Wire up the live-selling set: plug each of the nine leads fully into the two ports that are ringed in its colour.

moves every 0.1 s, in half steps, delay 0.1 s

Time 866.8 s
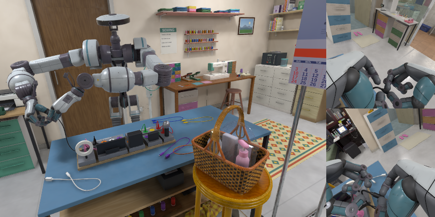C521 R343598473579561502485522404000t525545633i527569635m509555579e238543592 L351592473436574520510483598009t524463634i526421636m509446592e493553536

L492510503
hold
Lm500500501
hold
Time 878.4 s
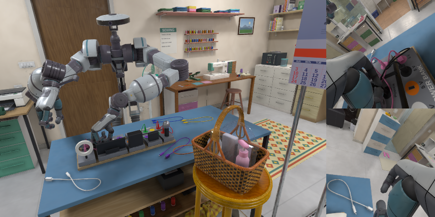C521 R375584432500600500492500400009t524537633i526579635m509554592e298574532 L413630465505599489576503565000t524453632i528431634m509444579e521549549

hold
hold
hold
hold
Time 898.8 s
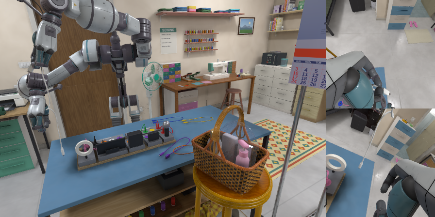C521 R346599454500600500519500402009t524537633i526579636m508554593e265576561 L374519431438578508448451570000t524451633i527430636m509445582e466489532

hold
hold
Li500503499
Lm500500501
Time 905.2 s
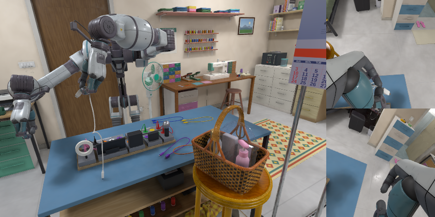C521 R339599438501600500519500402009t524537633i526579636m508554593e271576555 L420546426438578508448452570000t524451633i528430636m509445581e499504536

L590578514m500500501e572540530
L586582516t501496498i501503498
L581588516
L564582510i501504498
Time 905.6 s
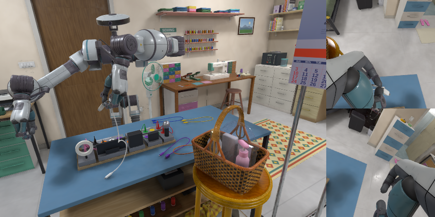C521 R339599438501600500519500402009t524537633i526579636m508554593e271576555 L438563429438578508448451570000t524451634i527430636m509445582e514512542

L547574507m500500499e532534518
L527556504
L517536503t500497498i500503498
L506516503m500500501
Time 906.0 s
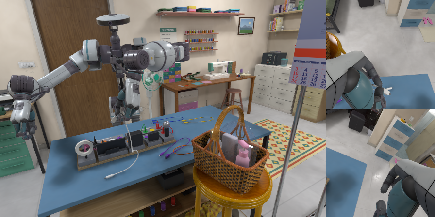C521 R339599438500600500519500402009t524537633i526579636m508554593e271576555 L447577430438578508448451570000t524451634i527430636m509445581e522520546

hold
hold
hold
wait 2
L500500500
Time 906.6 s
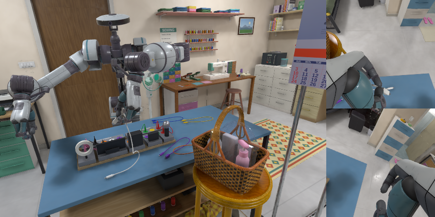C521 R339599438500600500519500402009t524537633i526579636m508554593e271576555 L447578431438578508448451570000t524451633i527430635m509445582e522521546

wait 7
Re494490500
Re484470499
Re475452497
Re472446497
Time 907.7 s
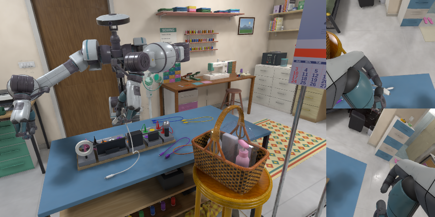C521 R339599438500600500519500402009t524537633i526579636m508554593e268571554 L447578431438578508448451570000t524451633i527430635m509445582e522521547

Re475446497
Re477446497
Re480446497
R499502501e483450497
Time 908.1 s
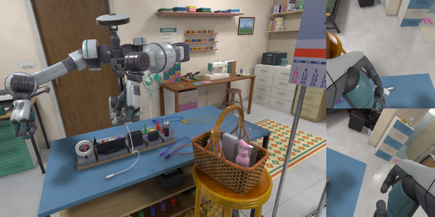C521 R339599438500600500519500402009t524537633i526579636m508554593e264563554 L447578431438578508448451570000t524451633i527430635m509445582e522521547

Re486452497
Re486452497
Re489454494
Re490456496
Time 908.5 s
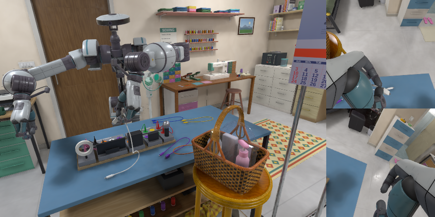C521 R339599438500600500519500402009t524537633i526579636m508554593e261553553 L447578431438578508448451570000t524451633i527430635m509445582e522521547

Re493460496
R500498500
R499502501
hold
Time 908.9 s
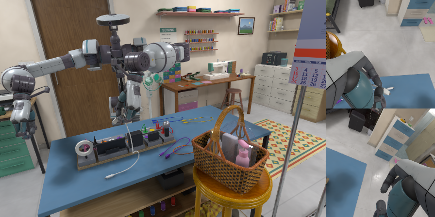C521 R339599438500600500519500402009t524537633i526579636m508554593e259545552 L447578431438578508448451570000t524451633i527430635m509445582e522521546

hold
hold
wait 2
R518500496
R540502492500496500500
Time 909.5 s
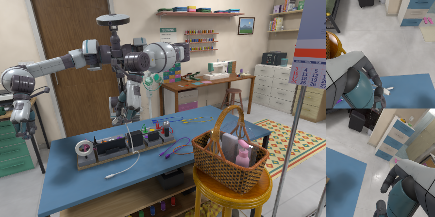C521 R339599438500600500519500402009t524537633i526579636m508554593e259545553 L447578431438578508448451570000t524451633i527430635m509445582e522521546

R572504485500492500500
R595504479501490501500e551512446
R617504476501488501500e568512435
R627504472500486500500e577514432
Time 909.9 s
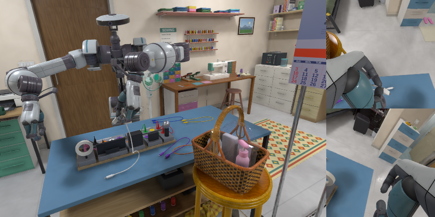C521 R355600435500600500524500403009t524537633i526579636m508554593e266548545 L447578431438578508448451570000t524451633i527430635m509445582e522521546

R633502472499486499500e585516432
R632504473500486500500e589516434
R632502473499486501500e593514438
R632506471497486500500e598512442
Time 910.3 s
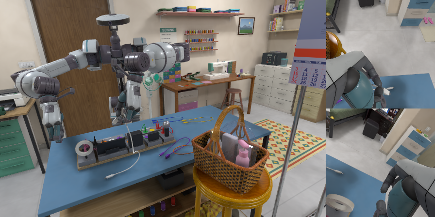C521 R381600429500600501534501406009t524537633i526579636m508554593e283551532 L447578431438578508448451570000t524451633i527430635m509445582e522521546

R629522473499486499500e599516449
R622542475499486499500e598524456
R608570478500486500500e592534468
R592594479499486501500e585544478
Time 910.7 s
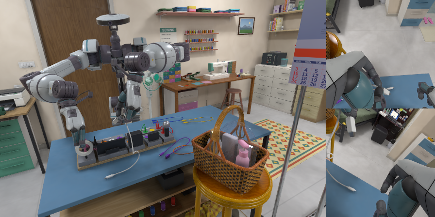C521 R407606424500600501543501410009t524537633i526579636m508554593e303554521 L447578431438578508448451570000t524451633i527430635m509445582e522521546

R576608483497488500500e574548489
R564616487499488499500e566552496
R545608492499492499500e555548502
R530596493e542542506
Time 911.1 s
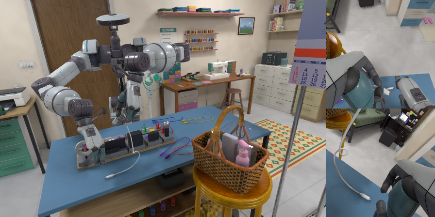C521 R422627420499600501551502414009t524537633i526579636m508554593e320563517 L447578431438578508448451570000t524451633i527430635m509445582e522521546

R513570496
R503548500
R494524500
hold
